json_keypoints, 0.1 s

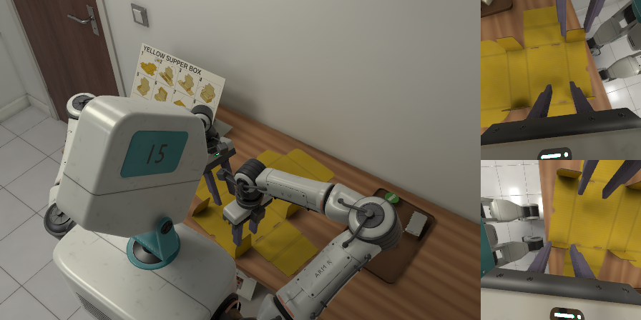R 348 -28 78, 2 7 -100, 97 -23 0, 48. L 435 101 69, -8 -34 -94, -97 22 1, 46. Base. Camera -214 -386 1064, 58 38 -72, 56 -83 0
{"right": {"points": [345.9, -36.3, 197.7, 315.5, -20.4, 77.9, 381.3, -36.1, 78.2]}, "left": {"points": [445.0, 140.8, 182.0, 402.8, 107.9, 69.6, 467.1, 93.2, 69.2]}, "base": [0.0, 0.0, 0.000]}

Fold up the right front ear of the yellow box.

{"right": {"points": [343.3, -39.1, 168.9, 296.6, -21.6, 49.1, 392.7, -44.5, 49.0]}, "left": {"points": [477.6, 119.9, 156.9, 414.8, 80.6, 49.2, 516.2, 57.3, 48.8]}, "base": [-0.1, 0.0, 0.000]}
